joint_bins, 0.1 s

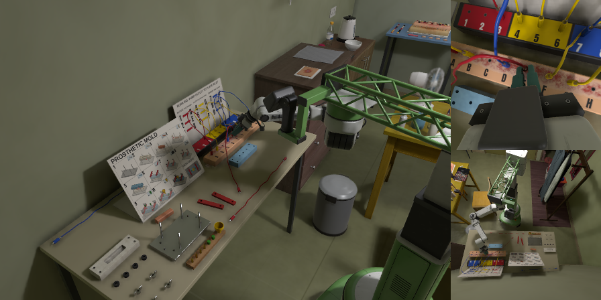R joints 57 75 -96 108 65 -51 14, 946 6 67, 49 41 -77, 65 -76 0, 11. Torso joints 363. Base. Camera -275 1103 1086, 63 -53 -57, -65 -76 -1

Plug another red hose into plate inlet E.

128 128 128 128 128 128 128 1 128 128 128 128
